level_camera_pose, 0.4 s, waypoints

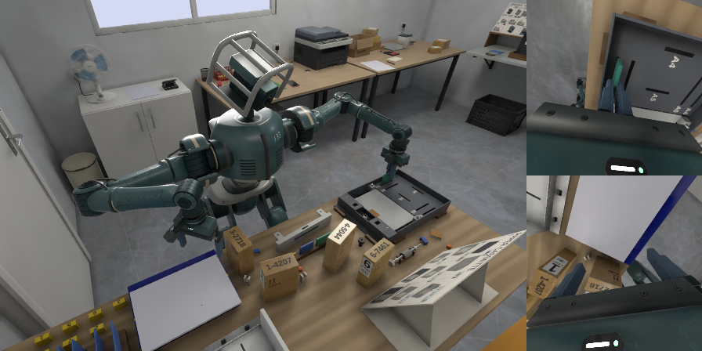R -196 685 552, 0 100 0, -95 0 33, 110. L 564 812 1065, 0 100 0, 50 0 -86, 5. Base. Camera 1673, -1 61 79, 100 2 0
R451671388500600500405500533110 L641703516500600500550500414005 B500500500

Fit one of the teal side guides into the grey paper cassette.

L641706516501600499550499413000
